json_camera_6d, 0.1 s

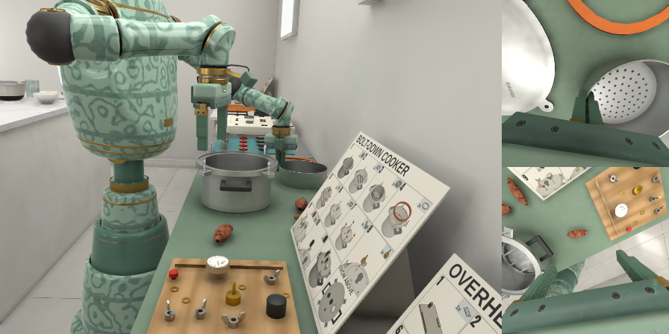R -83 -61 852, -4 96 27, -25 25 -93, 110. L 107 3 1415, 0 96 26, 97 7 -24, 3. Base. Camera 422, 4 -96 -27
{"right": {"position": [-0.083, -0.061, 0.852], "rotation": [0.967, 0.104, -0.232, -0.252, 0.254, -0.934], "gripper": 0.110}, "left": {"position": [0.107, 0.003, 1.415], "rotation": [0.250, -0.254, 0.934, 0.968, 0.070, -0.240], "gripper": 0.003}, "base": [0.000, 0.000, 0.000]}

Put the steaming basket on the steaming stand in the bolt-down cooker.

{"right": {"position": [-0.083, -0.061, 0.852], "rotation": [0.967, 0.104, -0.232, -0.252, 0.254, -0.934], "gripper": 0.110}, "left": {"position": [0.107, 0.003, 1.415], "rotation": [0.249, -0.255, 0.934, 0.969, 0.070, -0.239], "gripper": 0.000}, "base": [0.000, 0.000, 0.000]}
